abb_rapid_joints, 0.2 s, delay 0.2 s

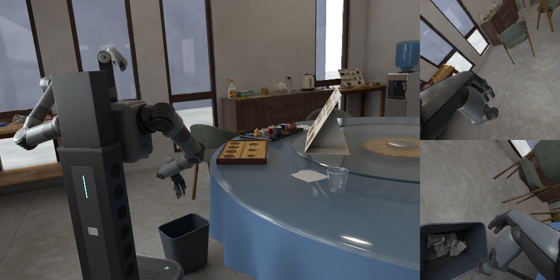R joints 42 20 -80 70 20 -62 61, 539 -33 472, -19 -27 -94, 95 19 -24, 79, tips 17 -1 123, 28 94 125, 6 95 125, -13 40 67. L joints -18 68 60 118 80 -99 10, 377 554 1000, -1 0 -100, -99 -11 1, 22, tips 17 -28 123, 25 -66 125, 6 -66 124, -13 -40 67. Torso joints 483. Base. Camera -1019 -832 1212, 91 34 -23, 33 -94 -7
T_ROB_R: MoveAbsJ [41.7,19.7,-79.9,70.4,20.4,-62.3,61.4], vmax, fine, tool0;
T_ROB_R: g_MoveTo 79.1;
T_ROB_R: Set_thumb [16.7,-1.1,123.5];
T_ROB_R: Set_index [27.9,94.2,124.6];
T_ROB_R: Set_middle [5.6,94.8,124.6];
T_ROB_R: Set_ring [-13.1,39.9,66.6];
T_ROB_L: MoveAbsJ [-17.8,68.0,59.7,117.7,80.3,-99.4,9.9], vmax, fine, tool0;
T_ROB_L: g_MoveTo 22.1;
T_ROB_L: Set_thumb [17.0,-27.5,123.5];
T_ROB_L: Set_index [25.2,-66.0,124.7];
T_ROB_L: Set_middle [5.6,-66.2,124.4];
T_ROB_L: Set_ring [-13.1,-40.3,66.6];
Set_torso [483.3];
Set_base [0.0,0.0,0.0];

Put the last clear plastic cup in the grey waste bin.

T_ROB_R: MoveAbsJ [48.9,26.0,-74.9,87.1,23.6,-83.5,61.2], vmax, fine, tool0;
T_ROB_R: g_MoveTo 79.6;
T_ROB_R: Set_thumb [16.9,-1.2,123.4];
T_ROB_R: Set_index [28.4,94.5,124.5];
T_ROB_R: Set_middle [5.6,94.9,124.6];
T_ROB_R: Set_ring [-13.3,40.1,66.2];
T_ROB_L: g_MoveTo 22.5;
T_ROB_L: Set_thumb [16.9,-27.7,123.5];
T_ROB_L: Set_index [25.3,-66.0,124.7];
T_ROB_L: Set_middle [5.6,-66.6,124.1];
T_ROB_L: Set_ring [-13.3,-40.2,66.7];
Set_base [-0.3,0.0,0.0];
